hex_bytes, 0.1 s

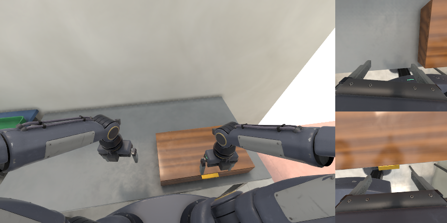R 203 593 215, 2 99 -13, 99 0 14, 110. L -193 562 247, 0 100 0, 100 0 -4, 110. Base. Head -8 47. Camera 1544, 0 73 68, 100 0 0

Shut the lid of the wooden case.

82C8407958038328020007FE7F5802800800800000800800800800800
